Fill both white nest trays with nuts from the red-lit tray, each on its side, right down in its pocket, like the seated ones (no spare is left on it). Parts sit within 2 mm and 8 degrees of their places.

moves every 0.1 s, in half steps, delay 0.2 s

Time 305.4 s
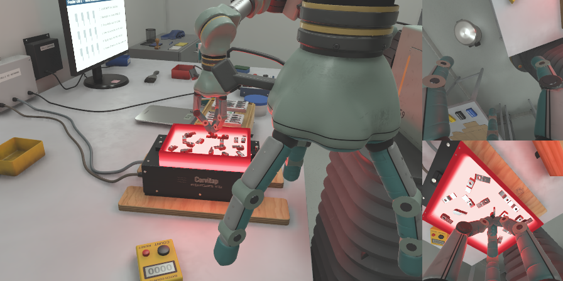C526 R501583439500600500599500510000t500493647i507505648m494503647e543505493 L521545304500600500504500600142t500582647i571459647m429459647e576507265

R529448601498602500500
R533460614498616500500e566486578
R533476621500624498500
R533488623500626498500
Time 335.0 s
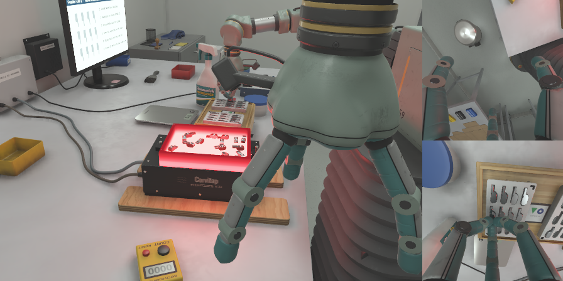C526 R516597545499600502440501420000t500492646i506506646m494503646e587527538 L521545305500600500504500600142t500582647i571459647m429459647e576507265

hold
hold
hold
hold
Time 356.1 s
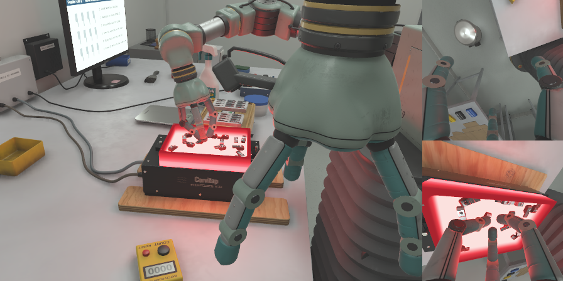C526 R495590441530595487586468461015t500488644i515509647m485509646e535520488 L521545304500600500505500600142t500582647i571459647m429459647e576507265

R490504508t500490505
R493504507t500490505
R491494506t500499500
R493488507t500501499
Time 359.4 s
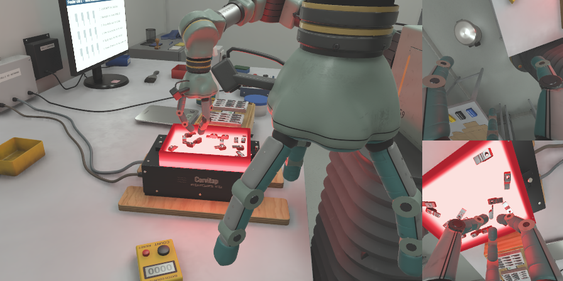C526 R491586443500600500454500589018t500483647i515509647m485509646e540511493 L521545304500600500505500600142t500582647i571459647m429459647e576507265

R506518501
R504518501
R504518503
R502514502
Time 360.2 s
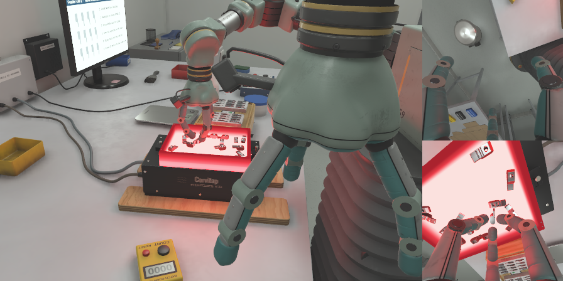C526 R492591443500600500457500590017t500484647i514508647m485509646e539514493 L521545304500600500504500600142t500582647i571459647m429459647e576507265

Rt500506500i495497500m505497500
Rt500502500i495497500m501499500
Rt500504498i495497497m505497497
Rt500508496i490494494m511494494
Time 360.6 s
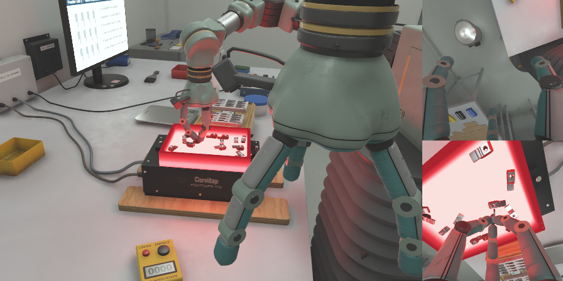C526 R492591443500600500457500590005t500491647i509506648m489506648e539515493 L521545304500600500504500600142t500582647i571459647m429459647e576507265

Rt500509496i490494493m511494494
Rt500509496i489493493m511493494
Rt500510495i488492492m512493493
Rt500511494m513492492
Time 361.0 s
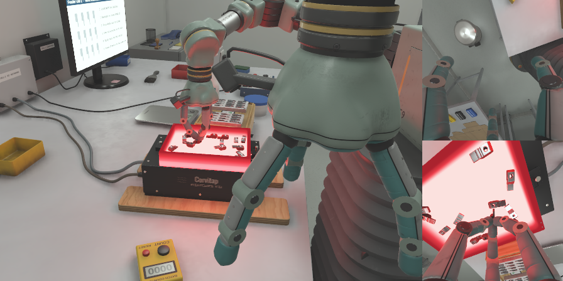C526 R492591443500600500457500590001t500493647i507505647m491506647e539515493 L521545304500600500504500600142t500582647i571459647m429459647e576507265

Ri486490491m514491491
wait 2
R504494501
R504484501
R504472501i488491492m513492493
R502460502t500509495i490492493m511494494
R504462503
R502466502
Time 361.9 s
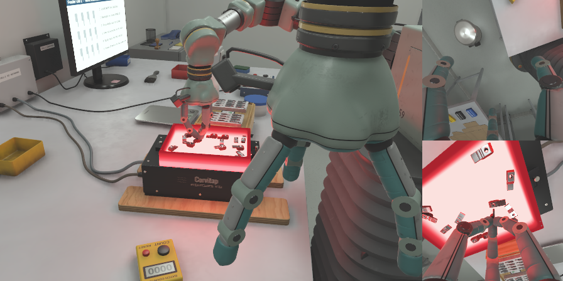C526 R492589443500600500456500590001t500493647i506505647m491505647e539514493 L521545304500600500505500600142t500582647i571459647m429459647e576507265

R502478500
R502484500
hold
hold
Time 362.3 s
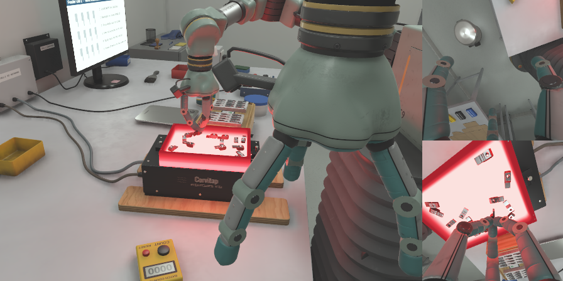C526 R492584443500600500456500590001t500493647i506505647m491505647e540511493 L521545304500600500504500600142t500582647i571459647m429459647e576507265

hold
hold
R504494511500518502500
R506492520500538502500
R510492531500564502500
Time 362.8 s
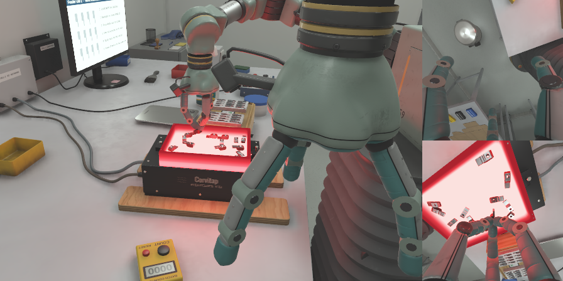C526 R492583443500600500456500590001t500493647i506505647m491505647e540510493 L521545304500600500504500600142t500582647i571459647m429459647e576507265

R515494540498586500500e515500527
R515496548498604500500
R516498552500616500500
R518498554500622500500t500510495i489492492m512493492
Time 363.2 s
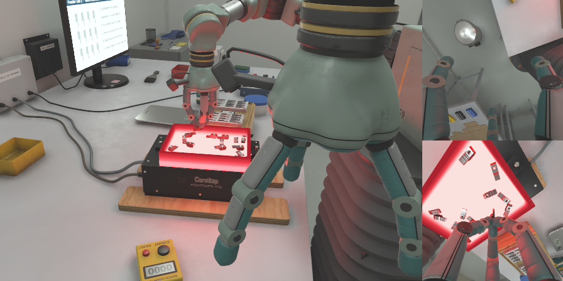C526 R493582446500600500485500599001t500493647i506505647m491505647e542510496 L521545304500600500504500600142t500582647i571459647m429459647e576507265

R517500556500624500500t500511494i487491491m514492491
R517500556500624500500t500512493i486490490m515491490
R517502556500624500500
R518502554502624500500
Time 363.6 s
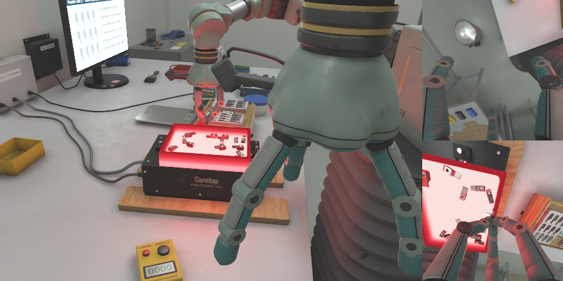C526 R496582455500600500549500587001t500493647i506505647m491505647e546511503 L521545304500600500505500600142t500582647i571459647m429459647e576507265

R518502554502626500500
R518504554502626500500
R517504556500626502500
R518506554500624502500
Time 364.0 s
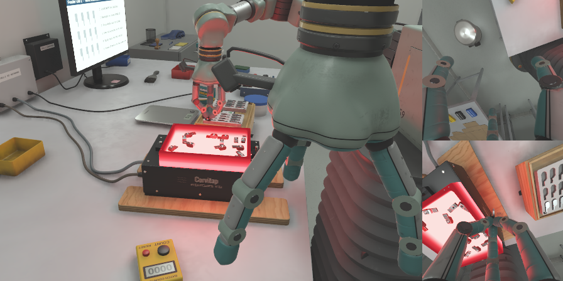C526 R498583464500600501593500536001t500493647i506505647m491505647e551513510 L521545304500600500504500600142t500582647i571459647m429459647e576507265

R518506554500624502500
R518506554500624500500
R516508556500626500500e527516530
R518508554500626500500
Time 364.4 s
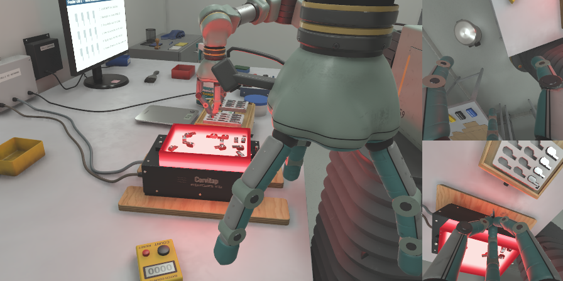C526 R501584472500600501594501467001t500493647i506505647m491505647e556516516 L521545304500600500504500600142t500582647i571459647m429459647e576507265

R518510554502626502500
R518512554502624502500
R518514554500624502500
R516516554500624502500
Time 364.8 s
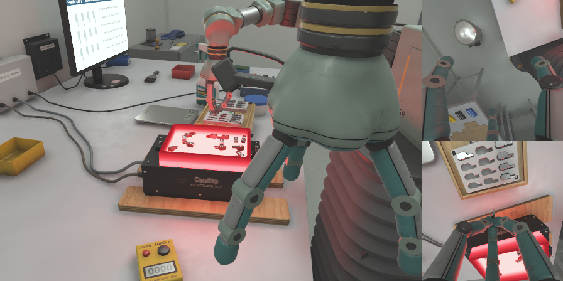C526 R503586481500600501550501413001t500493647i506505647m491505647e561519521 L521545305500600500504500600142t500582647i571459647m429459647e576507265

R516518554500624502500
R515522550500614502500
R514524543500600502500
R514526533500580502500e516518513
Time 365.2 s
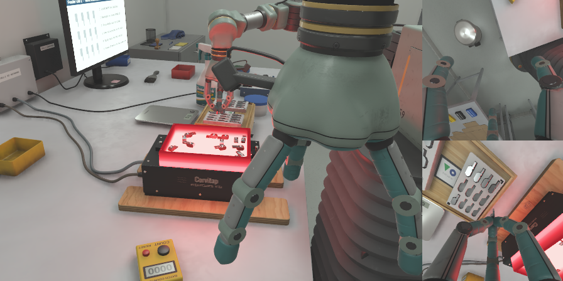C526 R506589490500600501483501401001t500493647i506505647m491505647e566523526 L521545305500600500504500600142t500582647i571459647m429459647e576507265

R509526526500560500500
R507522516500538500500
R504516509500520500500
hold
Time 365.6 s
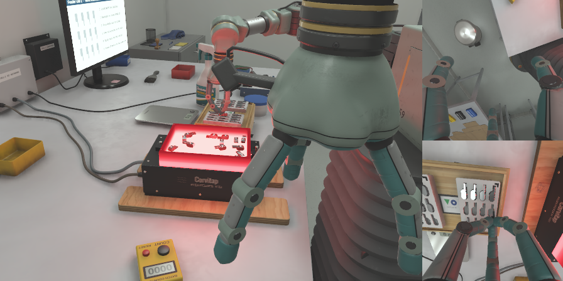C526 R508593496499600501438501422001t500493647i506505647m491505647e570527529 L521545305500600500504500600142t500582647i571459647m429459647e576507265

hold
R502500500
hold
hold
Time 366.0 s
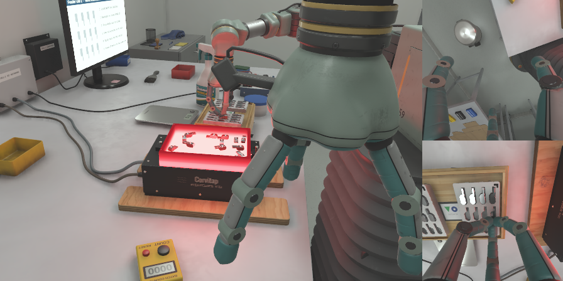C526 R508596497500600501431501427001t500493647i506505647m491505647e570528530 L521545305500600500504500600142t500582647i571459647m429459647e576507265

hold
hold
R502496498500502500500
hold
R501496496
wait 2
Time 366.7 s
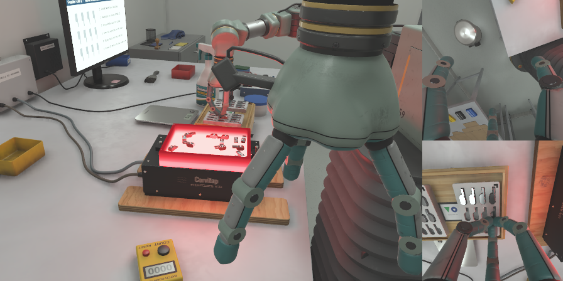C526 R508596497500600501431501428001t500493647i506505647m491505647e570528530 L521545305500600500504500600142t500582647i571459647m429459647e576507265

R502498500
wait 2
R504502501500500502500
R504504501
R502508500
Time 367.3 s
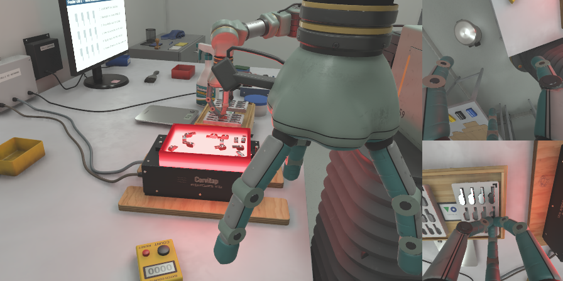C526 R508596497500600501431501428001t500493647i506505647m491505647e570528530 L521545305500600500504500600142t500582647i571459647m429459647e576507265

R502508500500500502500
R502508500
R502508498
R502506498
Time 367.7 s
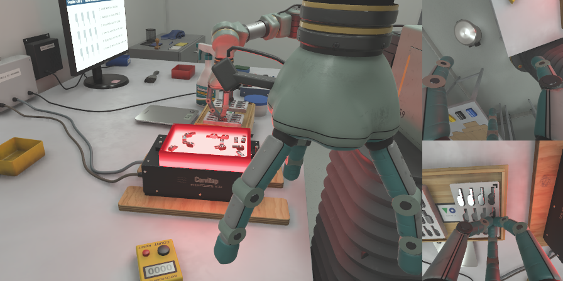C526 R508597497499600501431500428001t500493647i506505647m491505647e570529530 L521545305500600500504500600142t500582647i571459647m429459647e576507265

R502504498
hold
hold
R502498500
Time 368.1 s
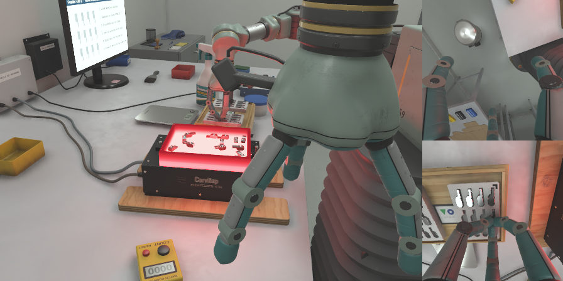C526 R508599497498600501431500428001t500493647i506505647m491505647e570530530 L521545305500600500504500600142t500582647i571459647m429459647e576507265

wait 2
Rt500510494i488491491m513492491
Rt500504497i495495495m507496495
Rt500496499i503500498m499500498
Rt500494500i506502500m497502500
Rt500493501i506502501m496502501
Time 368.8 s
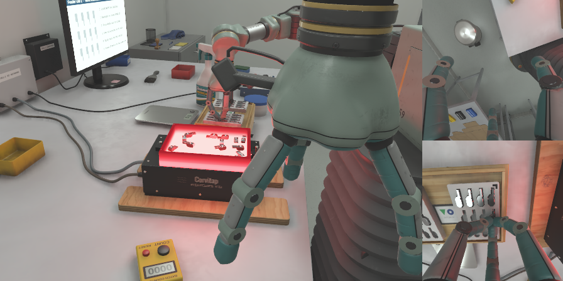C526 R508599497498600501431500428001t500492647i506505646m491505646e570530530 L521545305500600500504500600142t500582647i571459647m429459647e576507265

hold
R502496500t500496500i505502501m496502501
R502492500i503502500m497502500
R502486500
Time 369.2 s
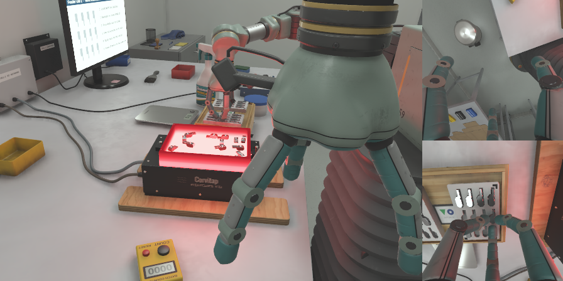C526 R508599497498600501431500428012t500485647i512507647m488507647e570530530 L521545305500600500504500600142t500582647i571459647m429459647e576507265

R502476500
R503460482504484501500
R503442454508454502500
R501438423512424500500
